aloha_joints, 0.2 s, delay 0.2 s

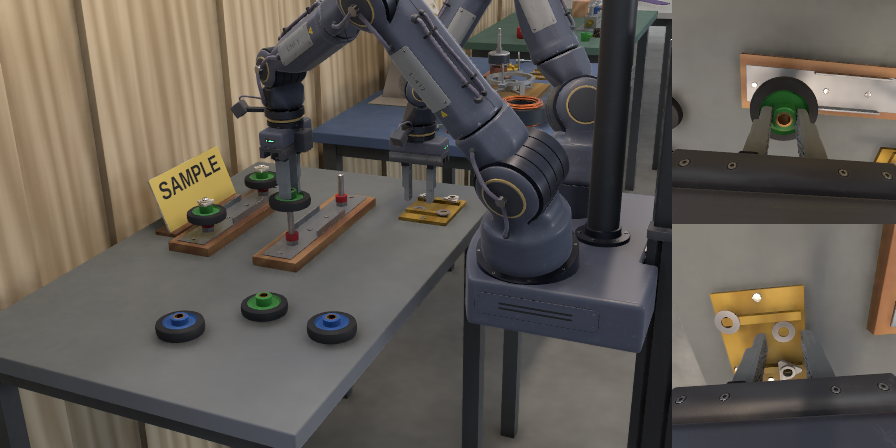R joints -22 30 -12 125 -26 32 -56, 357 -149 39, 0 0 -100, 100 0 0, 36. L joints -11 37 6 90 -26 62 30, 500 122 128, 0 0 -100, 0 -100 0, 25. Torso joints 529. Base. Camera -241 1398 657, 42 -82 -38, -90 -44 -4
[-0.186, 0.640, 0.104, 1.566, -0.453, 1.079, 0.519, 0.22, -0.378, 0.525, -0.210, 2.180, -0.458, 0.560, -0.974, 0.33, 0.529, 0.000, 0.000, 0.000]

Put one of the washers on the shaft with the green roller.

[-0.157, 0.667, 0.124, 1.586, -0.483, 1.037, 0.536, 0.00, -0.372, 0.584, -0.224, 2.183, -0.476, 0.496, -0.956, 0.33, 0.530, 0.000, 0.000, 0.000]
